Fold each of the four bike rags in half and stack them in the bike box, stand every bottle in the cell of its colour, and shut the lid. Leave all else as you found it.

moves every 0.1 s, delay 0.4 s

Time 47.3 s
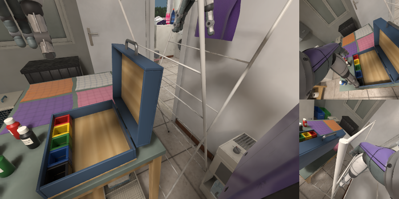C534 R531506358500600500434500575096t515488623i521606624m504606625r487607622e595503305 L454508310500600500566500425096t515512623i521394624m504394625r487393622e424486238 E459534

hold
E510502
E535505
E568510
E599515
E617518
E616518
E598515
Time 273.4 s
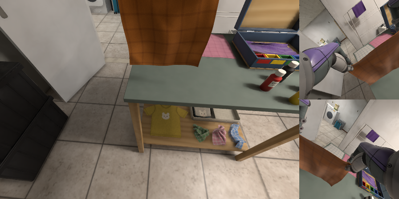C552 R534508345501598521503479598000t514536625i520550625m503550627r488547622e592504282 L485508349503598521486521403000t514464626i520451625m504451627r487453622e415501296 E505552

hold
hold
L500500500499500500500
hold
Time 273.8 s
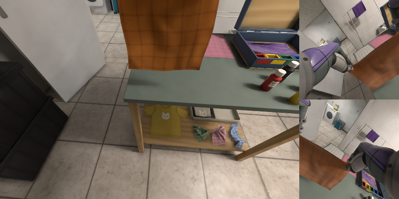C552 R534508345501598521503479598000t514536625i520550625m503550627r488547622e592504282 L485508349503598521486521403000t514464626i520451625m504451627r487453622e415501296 E505552

hold
hold
hold
B500499500
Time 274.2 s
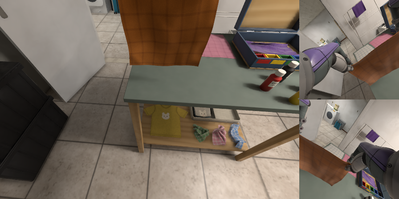C552 R534508345501598521503479598000t514536625i520550625m503550627r488547622e592504282 L485508349503598520486521403000t514464626i520451625m504451627r487453622e416501296 E505552

B501497500
B502495500
B503492500
B504489500
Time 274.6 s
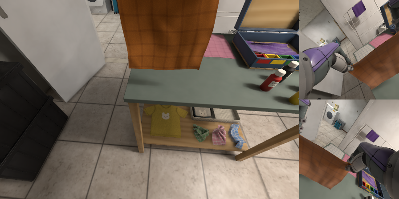C552 R534508345501598521503479598000t514536625i520550625m503550627r488547622e592504282 L485508349503598520486521403000t514464626i520451625m504451627r487453622e416501296 E505552

B506487500
B506485500
B507483500
B508481500
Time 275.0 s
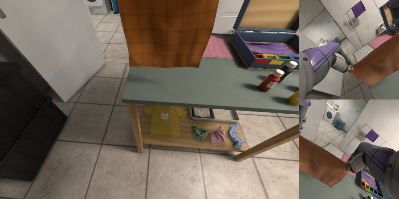C552 R534508345501598521503479598000t514536625i520550625m503550627r488547622e592504282 L485508349504598520486521403000t514464626i520451625m504451627r487453622e415501295 E505552

B509479500
B509476500
B510474500
B511473500
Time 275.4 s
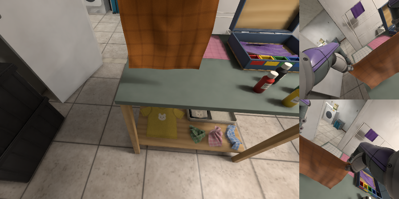C552 R534508345501598521503479598000t514536625i520550625m503550627r488547622e591504282 L485508349504598520486521403000t514464626i520451625m504451627r487453622e415501295 E505552

B512471500
B512469500
B513467500
B514466500
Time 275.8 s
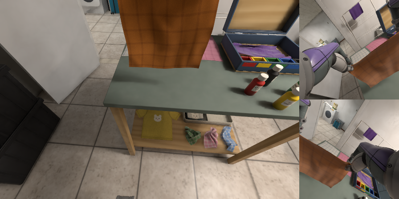C552 R534508345501598521503479598000t514536625i520550625m503550627r488547622e591504282 L485508349503598520486521403000t514464626i520451625m504451627r487453622e414501295 E505552

B514465500
B514464500
B515463499
B515462499
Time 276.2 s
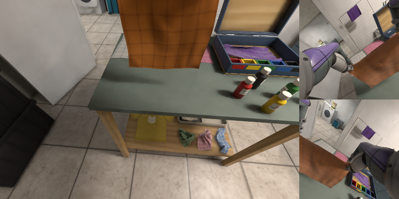C552 R534508345501598521503479598000t514536625i520550625m503550627r488547622e590504282 L485508349503598520486521403000t514464626i520451625m504451627r487453622e414501295 E505552

B515462500
B516461500
B516460500
B516460500
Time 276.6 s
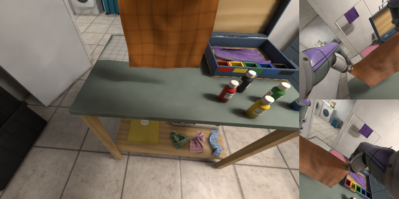C552 R534508345501598521503479598000t514536625i520550625m503550627r488547622e590504282 L485508349504598520486521403000t514464626i520451625m504451627r487453622e413501295 E505552

L500500500 B517459500
B516460500
B516459500
B516459500
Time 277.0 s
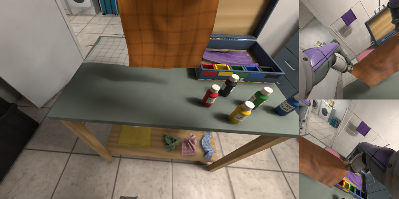C552 R534508345501598521503479598000t514536625i520550625m503550627r488547622e590504282 L485508349504598520486521403000t514464626i520451625m504451627r487453622e413501295 E505552

B517459500
B516460500
B515462500
B515462500
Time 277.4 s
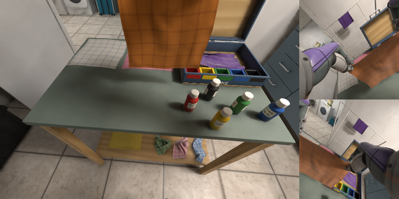C552 R534508345501598521503479598000t514536625i520550625m503550627r488547622e590504282 L485508349504598520486521403000t514464626i520451625m504451627r487453622e413501295 E505552

B515464500
B515463500
B514465500
B513467500
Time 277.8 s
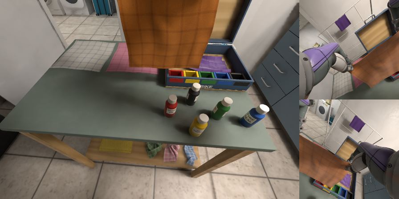C552 R534508345501598521503479598000t514536625i520550625m503550627r488547622e590504282 L485508349503598520486521403000t514464626i520451625m504451627r487453622e414501295 E505552

B513468500
B512469500
B512471500
B511472499
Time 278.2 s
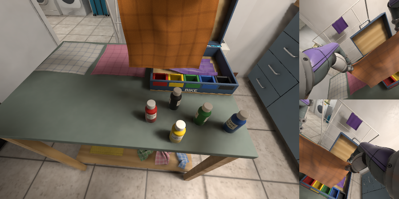C552 R534508345501598521503479598000t514536625i520550625m503550627r488547622e590504282 L485508349503598520486521403000t514464626i520451625m504451627r487453622e413501295 E505552

B510474499
B509477500
B509479500
B508481500
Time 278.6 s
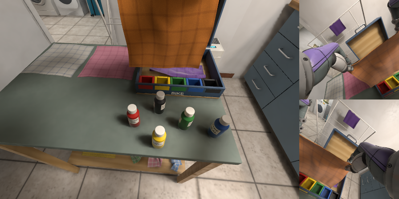C552 R534508345501598521503479598000t514536625i520550625m503550627r488547622e590504282 L485508349503598520486521403000t514464626i520451625m504451627r487453622e414501295 E505552

B507483500
B506485500
B505487500
B504489500
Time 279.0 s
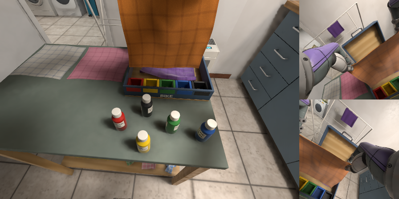C552 R534508345501598521503479598000t514536625i520550625m503550627r488547622e591504282 L485508349503598520486521403000t514464626i520451625m504451627r487453622e414501295 E505552

B503492500
B502495500
B501497500
hold
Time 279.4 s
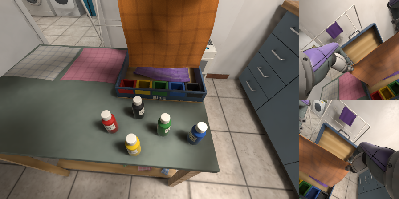C552 R534508345501598521503479598000t514536625i520550625m503550627r488547622e591504282 L485508349503598520486521403000t514464626i520451625m504451627r487453622e415501295 E505552

hold
hold
hold
hold
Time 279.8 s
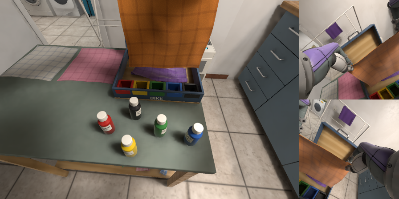C552 R534508345501598521503479598000t514536625i520550625m503550627r488547622e592504282 L485508349503598520486521403000t514464626i520451625m504451627r487453622e416501296 E505552

hold
R500505501 L500505501
R500511502 L499511502
R500517503 L498517504
R499521504 L498520505
R499525505 L499523505500499501500
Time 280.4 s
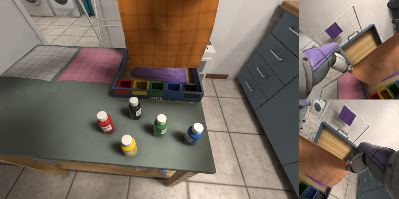C552 R534508345501598521503479598000t514536625i520550625m503550627r488547622e592504282 L485508349503598520486521403000t514464626i520451625m504451627r487453622e416501296 E505552

R500526505 L499525505
R500527505 L499526506
R500527505 L499526507
R501525508 L500524510e498510501
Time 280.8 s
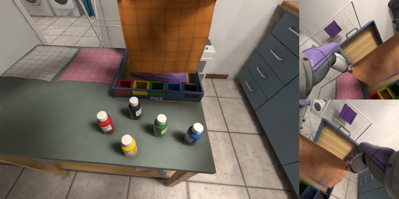C552 R534516346501598521503479598000t514536625i520550625m503550627r488547622e593508283 L485516351503598520486521403000t514464626i520451625m504451627r487453622e414505296 E505552

R502523513e502510500 L501522513e498509501
R502521516e500508501 L501520517
R502519518 L501519519
R502520519 L501519519
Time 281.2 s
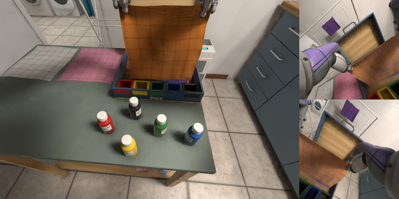C552 R534527349501598521503479598000t514536625i520550625m503550627r488547622e595515283 L485527353503598520487520403000t514464626i520451625m504451627r487453622e413510297 E505552

R502518520 L501518519
R502519520 L501518519
R502519520 L501518519
R502520520 L501518520
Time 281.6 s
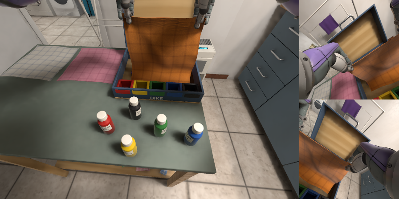C552 R535536356501598521503479598000t514536625i520550625m503550627r488547622e595519284 L485535361503598520487520403000t514464626i520451625m504451627r487453622e413514298 E505552

R502518520 L501518520
R502518519 L501518519e506505503
R502519520 L501519519
R502519520 L501517519
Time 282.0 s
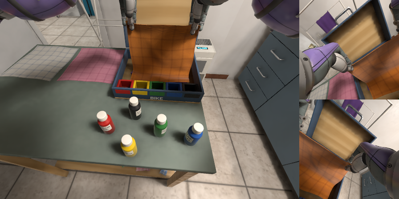C552 R535545364501598521503479598000t514536625i520550625m503550627r488547622e592524286 L486543369503598520487520403000t514464626i520451625m504451627r487453622e416519300 E505552

R502518520 L501518520
R502517518 L501517518
R502514515e493503504 L501514515
R502511511 L501510511
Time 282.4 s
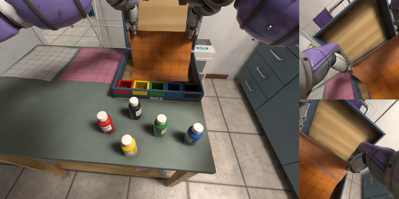C552 R536553373501598520503480598000t514536625i520550625m503550627r488547622e589528288 L486552377503598520487520403000t514464626i520451625m504451627r487453622e419522302 E505552

R501507508 L500507508
R501504505
L500501502
hold
